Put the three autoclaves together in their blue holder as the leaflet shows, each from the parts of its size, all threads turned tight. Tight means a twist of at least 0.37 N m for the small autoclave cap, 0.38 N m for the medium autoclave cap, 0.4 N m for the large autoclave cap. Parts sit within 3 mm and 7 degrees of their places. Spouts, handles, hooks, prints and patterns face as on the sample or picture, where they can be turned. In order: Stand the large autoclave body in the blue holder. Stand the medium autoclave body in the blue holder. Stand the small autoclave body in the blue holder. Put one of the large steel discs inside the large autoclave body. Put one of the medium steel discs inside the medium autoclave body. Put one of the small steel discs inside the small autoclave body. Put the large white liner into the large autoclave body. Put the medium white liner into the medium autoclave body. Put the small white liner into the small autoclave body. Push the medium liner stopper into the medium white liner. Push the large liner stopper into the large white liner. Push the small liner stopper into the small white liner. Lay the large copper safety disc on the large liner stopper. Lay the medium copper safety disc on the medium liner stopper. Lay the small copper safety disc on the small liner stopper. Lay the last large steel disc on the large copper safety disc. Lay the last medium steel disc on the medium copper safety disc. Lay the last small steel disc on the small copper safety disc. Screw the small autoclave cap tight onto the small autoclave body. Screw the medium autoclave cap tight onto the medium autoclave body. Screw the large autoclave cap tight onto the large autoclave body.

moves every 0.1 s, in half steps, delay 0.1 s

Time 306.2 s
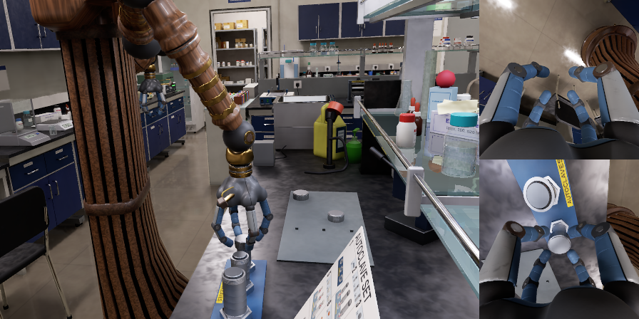C516 R494625494500600500450500587059t500460679i539500678m500539678r460500679e447467466 L378582789500600500592500461059t500540679i539500678m500461678r461500678e323551711

R500498503500408500500e500500500
R498498501500410500500e500500500
R500498500500410500500e497500500
R500500500500410500500e496500498
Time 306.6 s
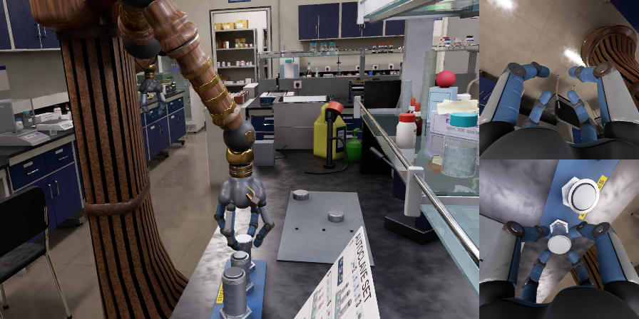C516 R494625494500600500406499533059t500460679i539500678m500539678r460500679e447467466 L378582789500600500592500461059t500540679i539500678m500461678r461500678e323551711

R500500503500410500500e503500500
R500498503500410500500e500500500
R501498502500410500500e500500500
R500498500500418500500e497500500
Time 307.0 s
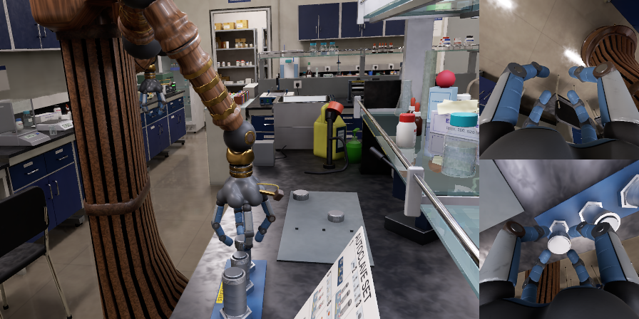C516 R494625494499600500407499465059t500460679i539500678m500539678r460500679e447467466 L378581789500600500592500461059t500540679i539500678m500461678r461500678e323551711

R498498501500452500500
hold
hold
R501500502r501500500
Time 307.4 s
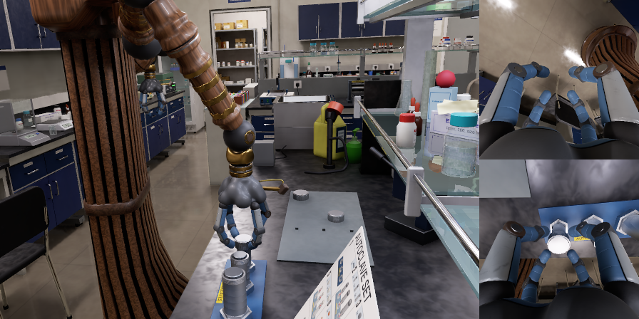C516 R494625494499600500416499445059t500460679i539500678m500539678r460500679e447466466 L378581789500600500592500461059t500540679i539500678m500461678r461500678e323551711

Rt500505500i496500501m500496501r505500500e485508494
R501500502500504500500r505500500
R498500501500506500500t500505500i495500500m500495500r505500500e476516491
R498498501499508498500t500505500i494500500m500494500r505500500e470518490
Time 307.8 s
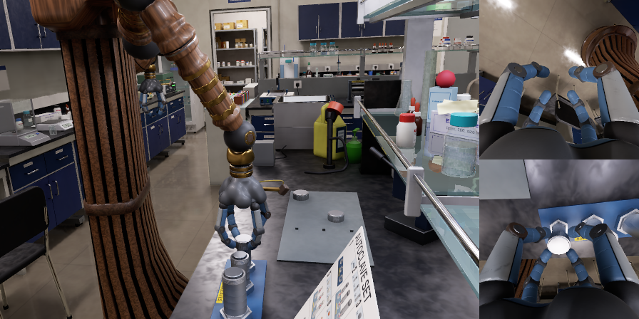C516 R494625494499600500415499448050t500465679i535500679m500535679r465500679e444469464 L378581789500600500592500461059t500540679i539500678m500461678r461500678e323551711

R498498501499520498500t500505500i494500500m500494500r505500500e474516492
R500498503500536500500t500505500i494500500m500494500r506500500
R501500502500564500500t500500499i494500499m499499499r500500499
R501504502500590500500t500511495i484500492m499483492r516500492
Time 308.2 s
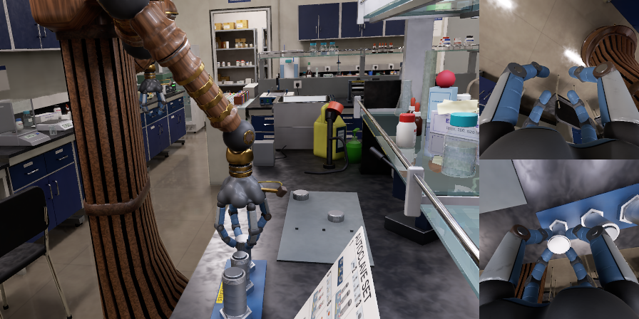C516 R494625494500600500403500475044t500468679i531500680m501532680r468500680e438473463 L378582789500600500592500461059t500540679i539500678m500461678r461500678e323551711

R501504502500598500500t500522488i469500482m499468482r532499482
R500502503500600500500t500530483i459500472m499458472r542499473
R500502503500594500500t500528483i460500473
R501502502499586498500m499459473
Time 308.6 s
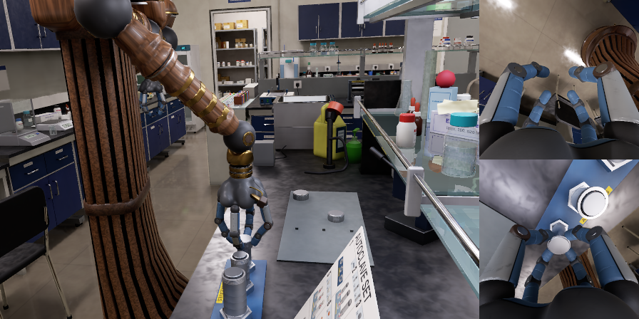C516 R494626494499600500412499548039t500471678i529500678m501530678r469500678e428483460 L377581789500600500592500461059t500540679i539500678m500461678r461500678e323551711

R501500502499584498500e479524498
R501500502500590500500
R502500503500596500500
R502500503500600500500e462540499
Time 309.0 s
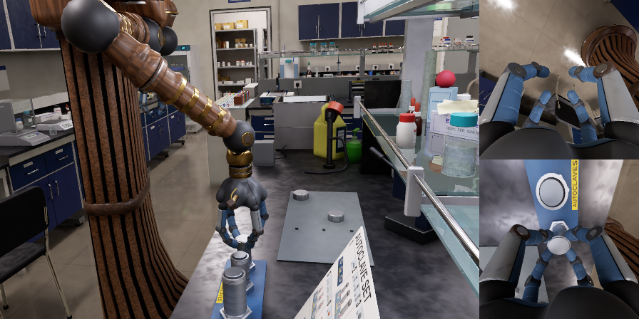C516 R494626494500600500464500593039t500471678i529500678m501530678r470501678e421490460 L378582789500600500592500461059t500540679i539500678m500461678r461500678e323551711

R501500502500600500500
R501500502500600500500
R501500502500600500500
R501502502500600500500
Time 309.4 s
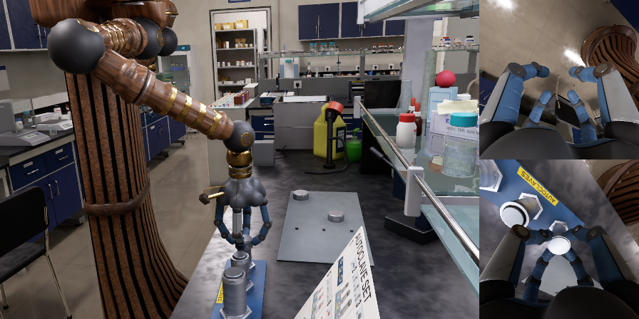C516 R494626494500600501539499592039t500471678i529500678m501530678r470501678e412500461 L377581789500600500592500461059t500540679i539500678m500461678r461500678e323551711

R501502502498600501500
R503502500498596501500
R503504500500592500500e476544511
R501504502500584500500e488524507
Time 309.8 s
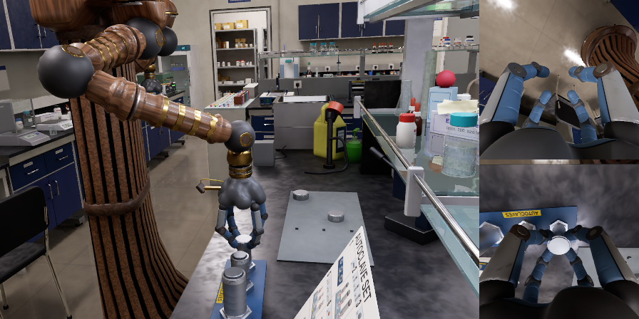C516 R494626494500600500591500541039t500471678i529500678m501530678r470501678e405512463 L377582789500600500592500461059t500540679i539500678m500461678r461500678e323551711

R501506502500568500500e497508502
R503506500500558500500e503502500
R503506500498556501500e504502499
R502506499498556501500e504502499
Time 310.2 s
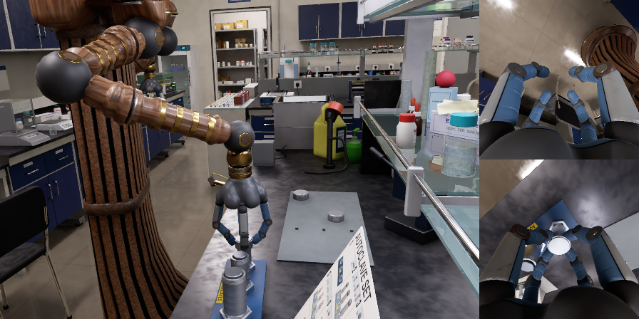C516 R494626494500600500600500493039t500471678i529500678m501530678r470500678e405513463 L377582790500600500592500461059t500540679i539500678m500461678r461500678e323551711

R502506499500554500500e500502500
R502506499500554500500e500502500
R500506500500556500500e500500500
R500506500500556500500e500500500
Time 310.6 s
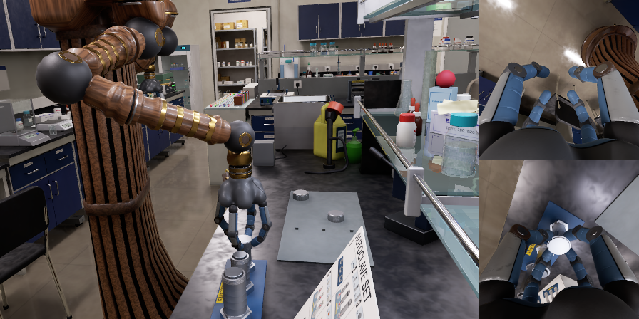C516 R494626494500600500588500452039t500471678i529500678m501530678r470501678e405513463 L377582789500600500592500461059t500540679i539500678m500461678r461500678e323551711

R502506499501554502500e504500499
R500506500501554502500e504500499
R500506500500556500500e500502500
R500506500500556500500e500500500
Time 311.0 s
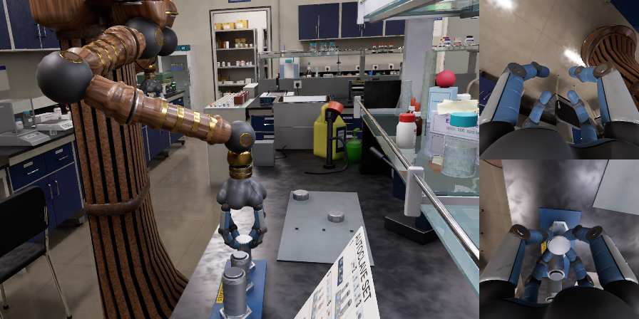C516 R494626494500600500559500419039t500471678i529500678m501530678r470500678e405513463 L377582789500600500592500461059t500540679i539500678m500461678r461500678e323551711

R500506500500554500500e500500500
R500506500500554500500e500500500
R500506500500556500500e500502500
R500506500500556500500e501506502
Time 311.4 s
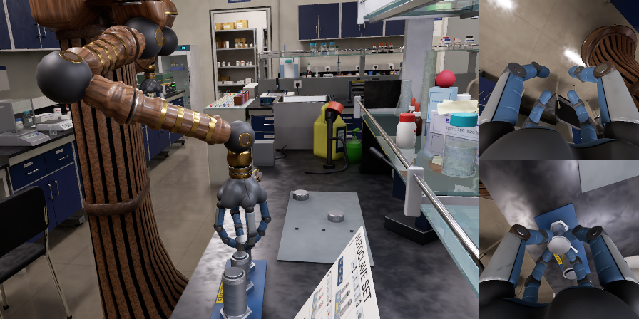C516 R494626494500600500520500402039t500471678i529500678m501530678r470500678e405513463 L377582789500600500592500461059t500540679i539500678m500461678r461500678e323551711

R500506500501554502500e500502500
R500506500501554502500e502498499
R500506500500556500500e500500500
R498506501500556500500e500500500
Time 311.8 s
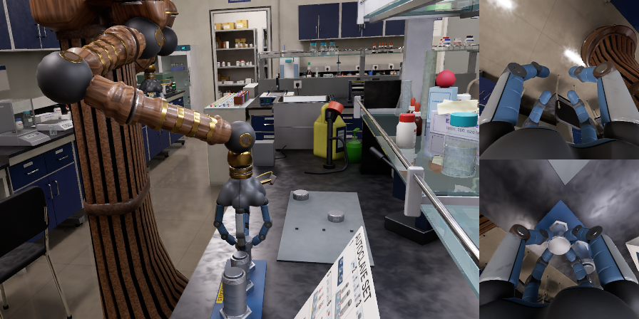C516 R494626494500600500477500403039t500471678i529500678m501530678r470500678e405513463 L377582789500600500592500461059t500540679i539500678m500461678r461500678e323551711

R498506501500556500500e500500500
R498506501500554500500e498504501
R498506501500554500500e498504501
R498506501500556500500e503502500
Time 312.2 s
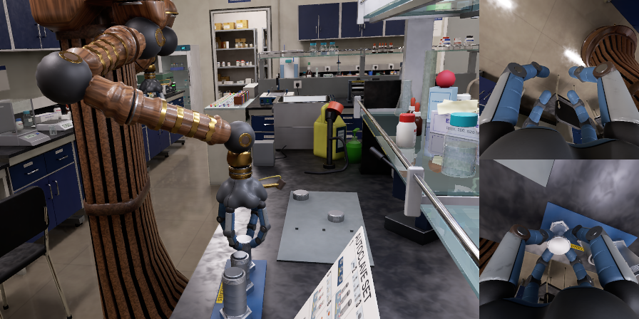C516 R494626494500600500439500421039t500471678i529500678m501530678r470500678e405513463 L377582789500600500592500461059t500540679i539500678m500461678r461500678e323551711

R500506503501556502500e503504500
R500506503501542502500e504500499
R500506503500518500500
hold
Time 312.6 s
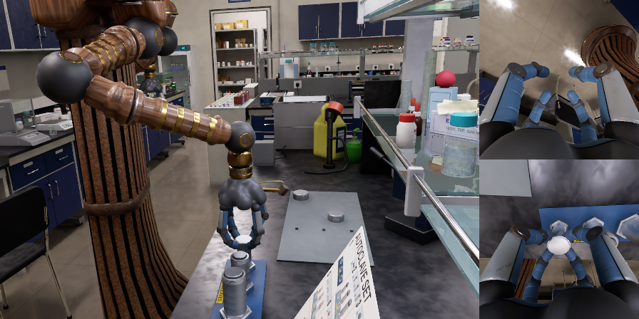C516 R494626494500600500418500443039t500471678i529500678m501530678r470500678e405513463 L377582789500600500592500461059t500540679i539500678m500461678r461500678e323551711

hold
R500504503500496500500t500521489i469501482m499468482r532499483
R500502503500492500500t500507497i488500495m500488495r512499495
R500500503500492500500t500499500i500499500m501500500r500501500
